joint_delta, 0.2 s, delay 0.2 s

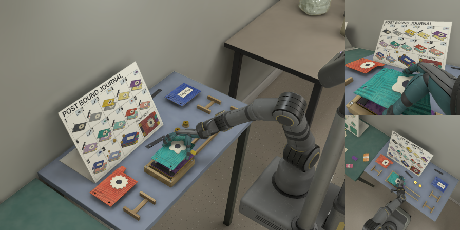R joints -81 22 -72 133 120 42 -72, 462 199 71, 7 66 -75, 100 0 9, 81, tips 13 -16 100, 17 90 104, 4 93 104. Torso joints 458. Base. Camera -220 1197 1264, 44 -63 -64, -80 -60 4

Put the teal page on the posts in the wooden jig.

R502505505498506501500500t500500500i500500500m500498500 B500500500
